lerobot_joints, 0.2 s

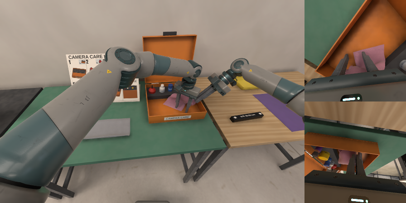R joints 73 50 -72 79 -64 78 -73, 659 -264 74, -7 64 -77, -99 -10 0, 3. L joints 97 -16 -117 54 -67 71 28, 645 -182 20, 0 1 -100, 59 81 1, 54. Torso joints 632. Base. Head 0 44. Camera 138 -3 561, 72 0 -69, 0 -100 0
{"right_j1.pos": 72.9, "right_j2.pos": 50.4, "right_j3.pos": -72.3, "right_j4.pos": 79.1, "right_j5.pos": -63.8, "right_j6.pos": 78.4, "right_j7.pos": -72.5, "right_grip.pos": 3, "left_j1.pos": 96.5, "left_j2.pos": -15.7, "left_j3.pos": -117.0, "left_j4.pos": 54.0, "left_j5.pos": -67.4, "left_j6.pos": 71.4, "left_j7.pos": 28.5, "left_grip.pos": 42, "t1.pos": 631.9, "forward.pos": 0.0, "left.pos": 0.0, "turn_left.pos": 0.0, "pan.pos": 0.0, "tilt.pos": 43.6}

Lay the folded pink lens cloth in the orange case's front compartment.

{"right_j1.pos": 72.9, "right_j2.pos": 50.4, "right_j3.pos": -72.3, "right_j4.pos": 79.0, "right_j5.pos": -63.8, "right_j6.pos": 78.4, "right_j7.pos": -72.6, "right_grip.pos": 4, "left_j1.pos": 96.4, "left_j2.pos": -15.5, "left_j3.pos": -116.9, "left_j4.pos": 54.4, "left_j5.pos": -67.4, "left_j6.pos": 70.8, "left_j7.pos": 28.6, "left_grip.pos": 34, "t1.pos": 631.6, "forward.pos": 0.0, "left.pos": 0.0, "turn_left.pos": 0.0, "pan.pos": -0.2, "tilt.pos": 43.4}
